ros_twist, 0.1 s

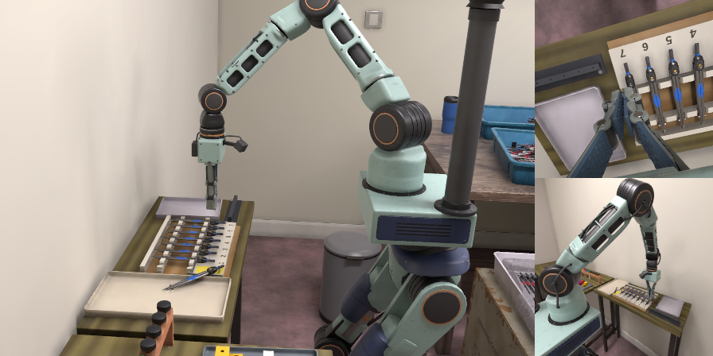R 480 -137 877, 0 -1 -100, 2 100 -1, 2. Base. Camera 300 1355 1471, 2 -94 -33, -100 -3 4

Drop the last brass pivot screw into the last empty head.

twist: {linear: {x: 0.004, y: 0.026, z: -0.060}, angular: {x: 0.00, y: 0.00, z: 0.00}}
gripper: {position: 0.000}
cmd_vel: {linear: {x: 0.000, y: 0.000}, angular: {z: 0.00}}
